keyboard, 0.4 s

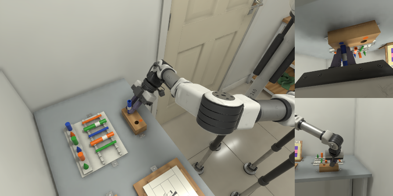R -44 678 509, -58 73 -37, 53 0 -85, 16. Base. Camera 739, 3 76 65, 100 -5 0

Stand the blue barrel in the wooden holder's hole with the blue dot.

> f1 z12
